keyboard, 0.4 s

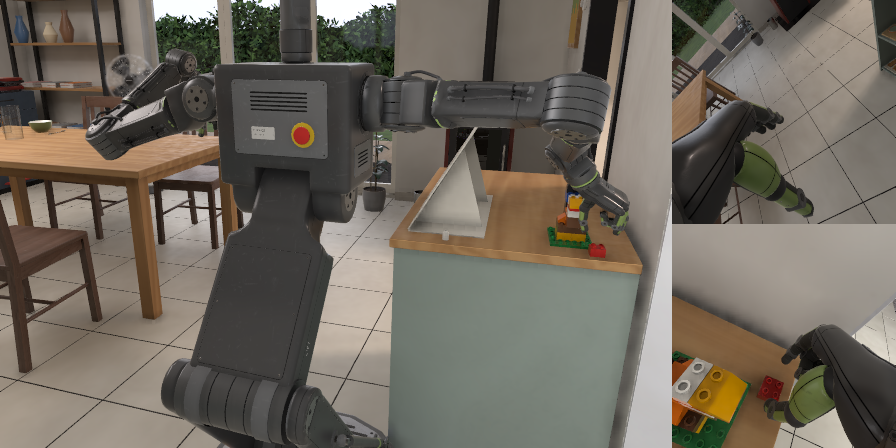R 592 391 1159, 8 95 31, 96 2 -29, 32, tips 15 14 124, 15 79 125, 6 43 74, -10 40 66, -22 39 60. L -368 237 1631, 0 100 0, -35 0 -94, 96, tips 15 12 123, 21 -106 124, 4 -106 125, -13 -107 122, -28 -104 102. Base. Camera 1265, 0 31 95, 100 0 0

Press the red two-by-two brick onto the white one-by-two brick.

R> f38 w1 i1 e1 l1 x1
